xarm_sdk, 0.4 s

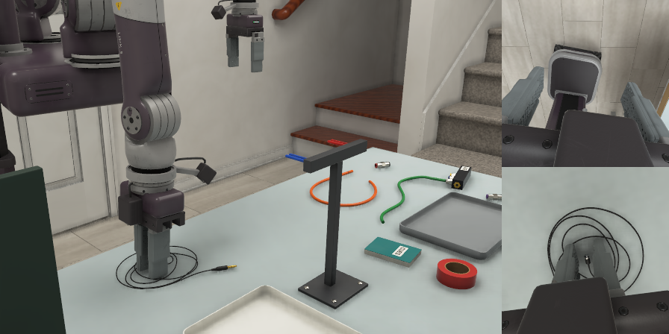R 5 -475 13, -7 -2 -100, -16 99 -1, 21. L 491 -13 210, 0 0 -100, 0 -100 0, 94. Camera -272 -1125 413, 54 77 -34, 82 -58 0
right.set_servo_cartesian([5.3, -474.8, 13.5, -179.7, -4.2, -170.7])
right.set_gripper_position(188)
left.set_servo_cartesian([491.4, -13.2, 209.5, -179.9, 0.1, 0.0])
left.set_gripper_position(850)

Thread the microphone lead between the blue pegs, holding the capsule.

right.set_servo_cartesian([5.3, -474.7, 13.5, -179.6, -4.2, -170.7])
right.set_gripper_position(52)
left.set_servo_cartesian([491.6, -13.4, 209.4, -179.9, 0.1, 0.0])
